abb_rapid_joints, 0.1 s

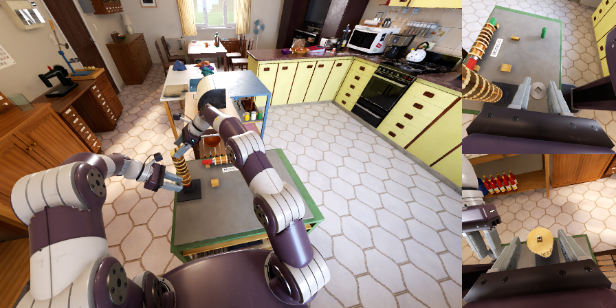R joints -17 45 13 46 -132 -70 -90, 571 125 357, -3 72 -70, 100 4 0, 74. L joints 15 2 51 79 -133 -71 -131, 424 129 292, -1 -71 -70, -100 1 0, 35. Torso joints 715. Base. Camera 23 -14 834, 69 -14 -71, -19 -98 0
T_ROB_R: MoveAbsJ [-16.6,45.3,12.6,45.9,-132.5,-70.1,-90.2], vmax, fine, tool0;
T_ROB_R: g_MoveTo 73.6;
T_ROB_L: MoveAbsJ [15.2,2.3,50.5,79.3,-133.5,-71.1,-130.9], vmax, fine, tool0;
T_ROB_L: g_MoveTo 34.8;
Set_torso [715.1];
Set_base [0.0,0.0,0.0];

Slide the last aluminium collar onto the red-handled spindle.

T_ROB_R: MoveAbsJ [-13.5,41.2,15.0,49.9,-132.0,-70.4,-93.8], vmax, fine, tool0;
T_ROB_L: MoveAbsJ [16.3,0.8,46.4,78.0,-129.5,-67.8,-118.1], vmax, fine, tool0;
T_ROB_L: g_MoveTo 28.8;
Set_base [0.1,0.0,0.0];
